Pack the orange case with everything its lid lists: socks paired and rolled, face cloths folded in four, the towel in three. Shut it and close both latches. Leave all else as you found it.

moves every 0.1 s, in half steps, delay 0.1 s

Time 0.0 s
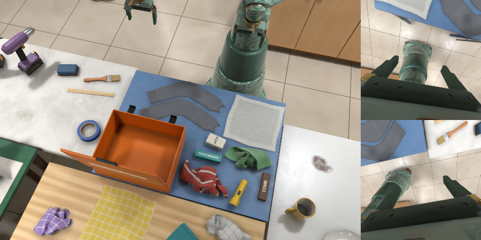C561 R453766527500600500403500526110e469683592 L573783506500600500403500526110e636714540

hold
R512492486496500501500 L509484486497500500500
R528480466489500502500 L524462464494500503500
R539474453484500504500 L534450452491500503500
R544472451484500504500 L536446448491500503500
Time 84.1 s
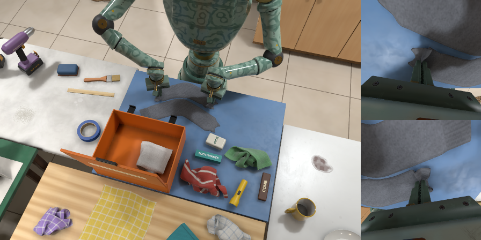C561 R468840473500600500402500483003e414748504 L534841463500600500413500550003e602787488

R500460500 L501458499
R499458501 L501458501
R500458500 L501460501
R500458500 L500458500
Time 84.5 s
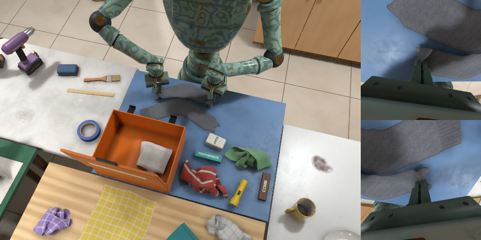C561 R468832473500600500402500483003e412743504 L535833463500600500413500550003e603786487

R500458500 L500458500
R500460500 L500460500
R500460500 L500460500
R500458500 L501458499
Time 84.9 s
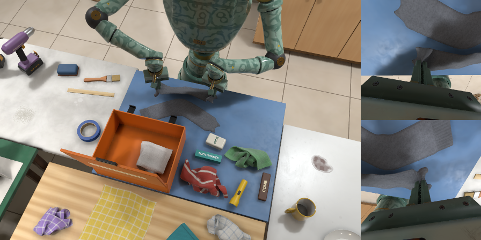C561 R468823473500600500402500483003e410737504 L535824463500600500413500550003e603783482

R499458499 L501458499
R499462499 L500462500e499482476
R499478501 L500478500e498490486
R500494503
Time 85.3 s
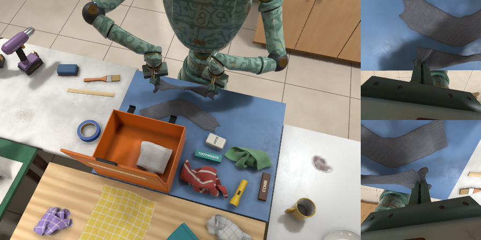C561 R467814473500600500402500483003e408731504 L535814462500600500413500550003e603779476

L501500501
hold
hold
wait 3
R498498489 L495500488499500499500
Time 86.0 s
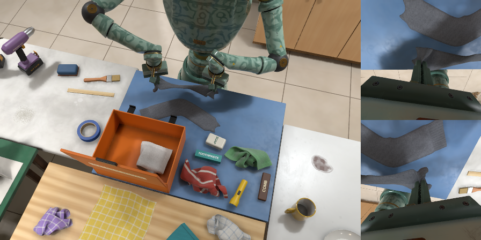C561 R467813473500600500402500483003e408731504 L535814462500600500413500550003e603778475

R494500476500500503500 L492500477e489490483
R493500471 L491500473499500499500e491482476
R494500473500500503500 L491500473497500497500
R492500474497500503500 L490498474
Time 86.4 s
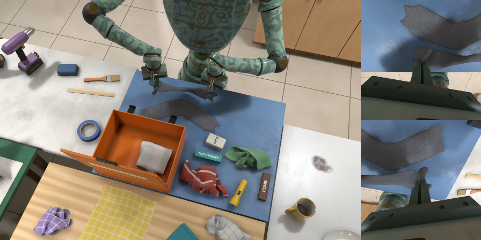C561 R466813469498600500402499483003e409731502 L533814458501600499413501549003e602776472

R492500474497500503500 L491500476497500497500
R492502474497500506500 L494502476497500494500
R494504476496500507500 L494504476497500494500
R494506479494500508500 L492506477496500496500
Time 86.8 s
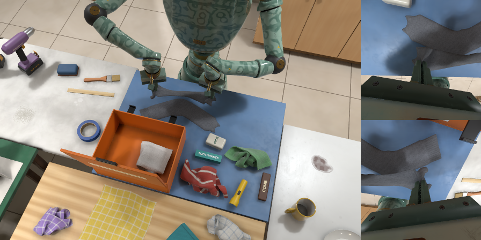C561 R465814463495600499402495482003e411731500 L531814452504600498413505550003e598775469

R491508478494500508500 L494508479496500496500
R494510479494500508500 L494510481496500493500
R495516480491500508500 L495516480496500493500
R495518483491500508500 L495518480496500496500
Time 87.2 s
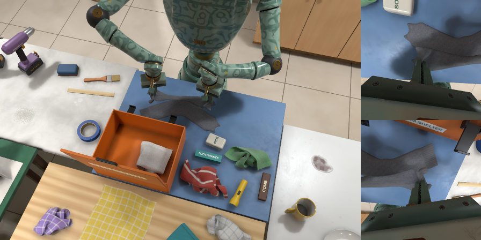C561 R463816458490599494402489483003e414732498 L530816447509600495414510549003e594774468

R495518483491500508500 L495518483496500496500e481512509
R495522483491502508500 L495522483495500494500
R495526483493502510500 L495526483495500494500
R495526483493500510500 L495526483496500493500
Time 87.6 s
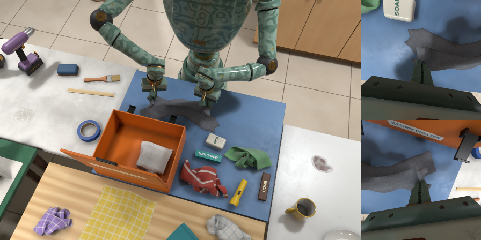C561 R462820454483598488403482485003e417735496 L529821443513599493414515549003e590776470

R494526484491500508500 L494526484497500494500
R496528487491500508500 L495528486496500496500
R496528490493500507500 L496528490496500496500
R496528490494502505500 L499528490497500497500
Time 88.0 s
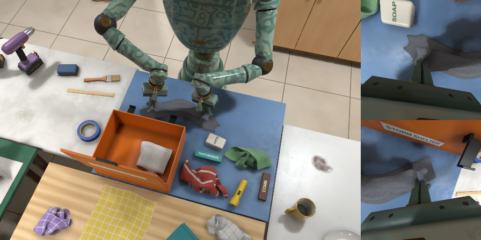C561 R461827450477596483404474486003e421739494 L527827439517598490415520549003e585777470

R497526491496502504500 L499526490497500497500
R499526493497500503500 L499526493
R499524496 L499524496e491510514
R500524497 L500524497
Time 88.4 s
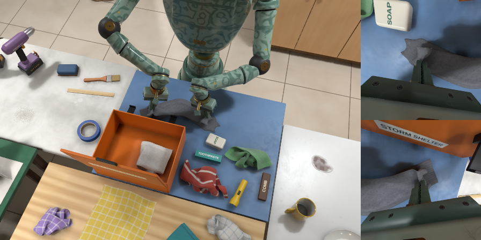C561 R460833448474594480405471488003e424743493 L527834437520597489415523548003e583778471

R500520497 L500520497
R499512499 L499512499
hold
hold
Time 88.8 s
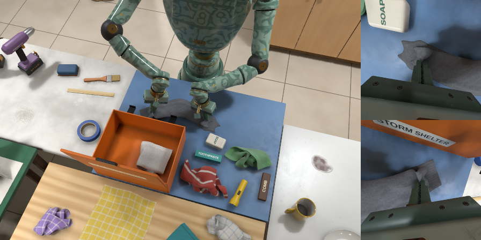C561 R460837447474594480405471487003e425746494 L527838436520597489415522548003e582779473

hold
hold
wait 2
R501504501505498487500 L501504501507500510500
R501506501508496476500 L501508501512500522500
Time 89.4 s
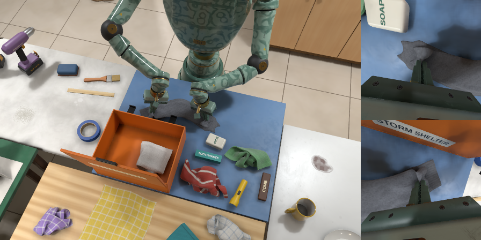C561 R460838447475595480405472487003e425746494 L526838436518598490415521548003e582779473

R500506500508496471500 L500508500513500526500
R499506501510496472510 L500506500513500523510
R497504500505498482509 L504504499508500514509
R493500498502500493511e493494504 L507500496503500506507
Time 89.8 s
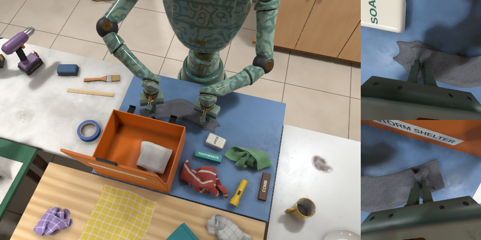C561 R460839447495599486402493483013e420746498 L527840436501600499413502549013e588780474

R492500500 L507498496
R492500500500500500516 L507500496500500500508
R492500500 L507500496
R490500498500500500524 L509500497500500500508
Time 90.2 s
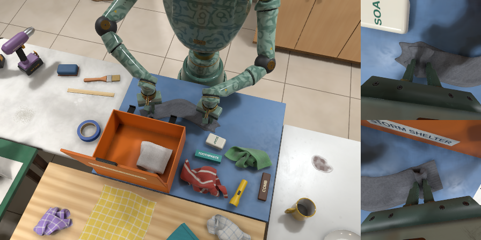C561 R458839447497599487402494483015e419746499 L528840435500600500413500550028e590779474

R490500498 L510500496
R492500500500500500507 L507500496500500500507
R492500500 L507498496
R493496498499500501503 L507494496500500500503
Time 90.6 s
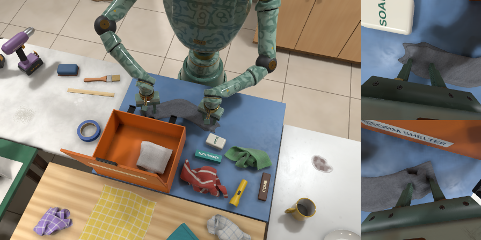C561 R456839446497599487402495483043e418745499 L530840434500600500413500550043e591779473

R497474503 L506476497
R501454507500500500500 L503456500
R499446514500498497500 L501454501500504500500
R501448521502494496500 L500464500500506500500
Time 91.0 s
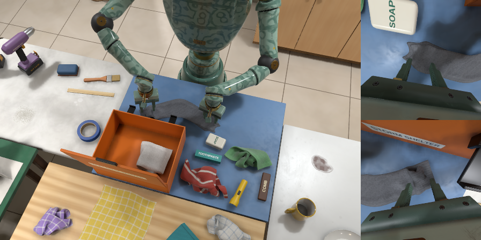C561 R455832447497599486402494482046e415742500 L531834434500600500413500550046e593778472

R499450523502492496500 L501470499500508500500
R499450523500492494500 L503470500500508500500
R499450525500492494500 L504470502500508500500
R499454523500492494500 L501472501500506500500
